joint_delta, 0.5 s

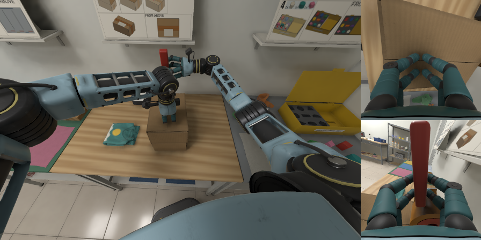R joints 55 28 -27 55 122 -69 -1, 662 -144 343, 32 95 -4, 92 -30 26, 15, tips 19 -16 130, 19 15 131, -19 15 131, -19 -16 131. L joints 103 -3 -107 77 -84 72 70, 480 -98 210, 20 -4 -98, 97 -15 20, 4, tips 18 10 131, 19 -10 131, -19 -10 131, -19 10 131. Torso joints 766. Base. Head -20 52. Camera 124 -27 640, 58 -21 -78, -34 -94 0

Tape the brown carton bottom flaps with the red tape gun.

R481509506533505506507485t500522490i500462474m500463475r500539475 L496498494498495496502505t500500500i500495502m500499501r500500500 B500500500
